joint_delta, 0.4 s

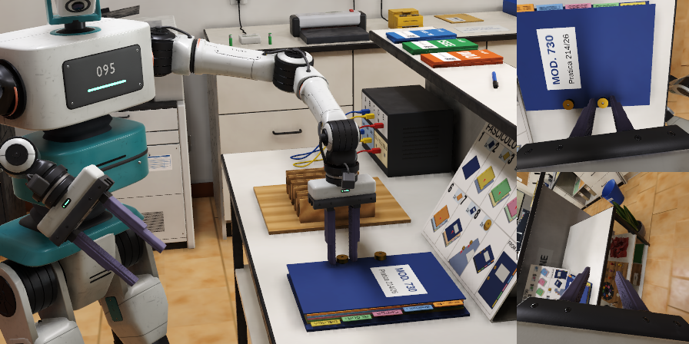R joints 48 83 -56 132 -125 43 109, 494 -259 213, 70 31 -65, -45 -51 -73, 60. L joints 80 36 -95 74 -95 77 0, 546 239 45, 0 0 -100, -63 -77 0, 34. Torso joints 380. Base. Camera 1426 -1101 786, -60 73 -33, 78 62 -4

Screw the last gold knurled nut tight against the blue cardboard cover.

R500500500500499500500500 L496499506498497502999500 B500500500
